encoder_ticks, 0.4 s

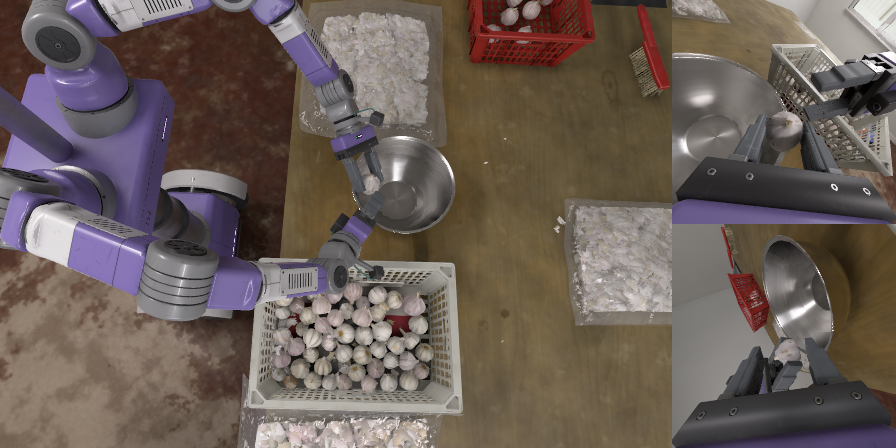R joints 16 67 6 78 70 40 139, 622 -52 210, 41 80 -44, -35 -31 -88, 58. L joints 14 71 7 78 73 35 58, 617 18 186, 41 -78 -47, -74 -58 33, 48. Torso joints 329. Camera 549 -370 1133, 0 28 -96, 100 5 1
2227,2813,2115,2931,2848,2505,3632,58,2204,2851,2133,2935,2880,2448,2712,48,329

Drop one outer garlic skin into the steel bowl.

2192,2893,2114,2835,2846,2493,3661,58,2189,2968,2100,2727,2864,2490,2867,47,329
